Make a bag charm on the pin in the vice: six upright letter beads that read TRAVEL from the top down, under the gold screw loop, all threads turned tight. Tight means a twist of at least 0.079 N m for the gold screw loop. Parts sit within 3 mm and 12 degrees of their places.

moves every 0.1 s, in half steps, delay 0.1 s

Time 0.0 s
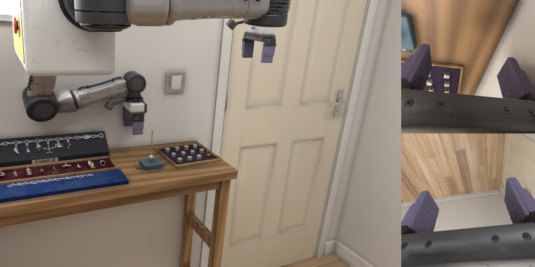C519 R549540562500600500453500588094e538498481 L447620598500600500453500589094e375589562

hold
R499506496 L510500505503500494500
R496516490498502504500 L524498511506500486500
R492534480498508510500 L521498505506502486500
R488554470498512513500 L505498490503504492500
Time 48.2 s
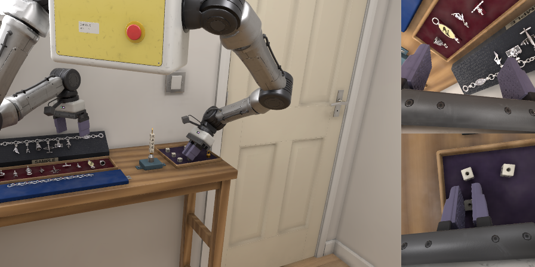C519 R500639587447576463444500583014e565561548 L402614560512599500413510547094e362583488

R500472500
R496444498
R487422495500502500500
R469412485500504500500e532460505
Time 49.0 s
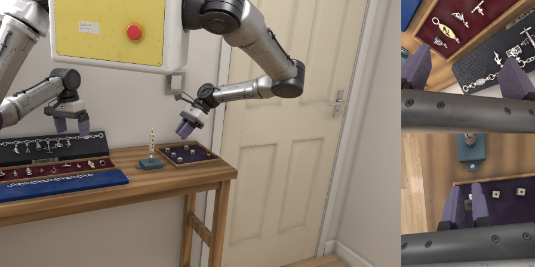C519 R490614582446577466447500585014e574551549 L402614560512599500413511547094e362583488

R423438462500508500500
R420460462500506500500
R422480461499504501500
R440496469499504501500
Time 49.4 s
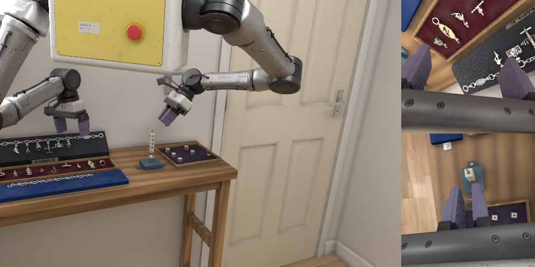C519 R474602574444577469452500588014e571549553 L402614560512599500413510547094e362583488

R462500481
R485500492
R496500498
hold
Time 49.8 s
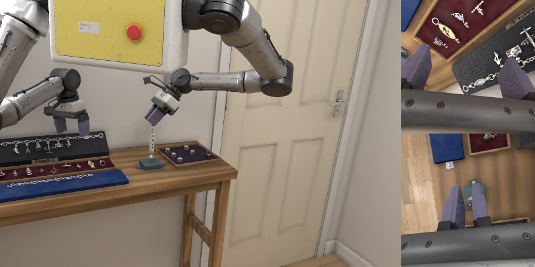C519 R465601569443577470453500588014e566552555 L402614560512599500413510547094e362583488

hold
R501508501
R501516501
R500520500
R500522500
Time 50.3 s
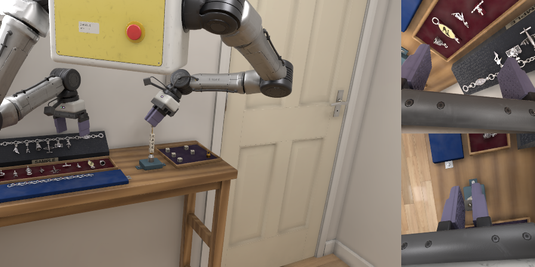C519 R465603570443576470453500588014e566553554 L402614560512599500413510547094e362583488

R500524500
R500524500500500500510
R500516500
hold
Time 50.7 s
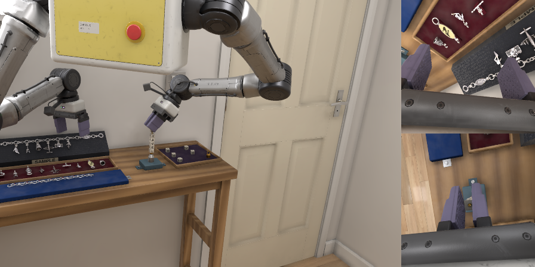C519 R465608570443576469453500588014e565555553 L402614560512599500413510547094e362583488

hold
hold
hold
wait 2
R503488500
